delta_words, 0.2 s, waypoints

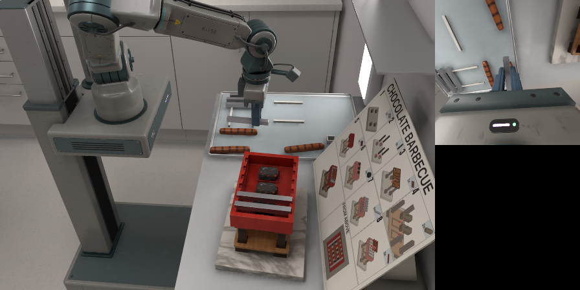R 68 642 882, 0 100 1, -21 1 -98, 11. Base. Camera 1637, -3 63 77, 100 5 0

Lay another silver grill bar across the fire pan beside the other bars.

R right 4 up 19 near 55 tipaway 0 close 11 B500500500
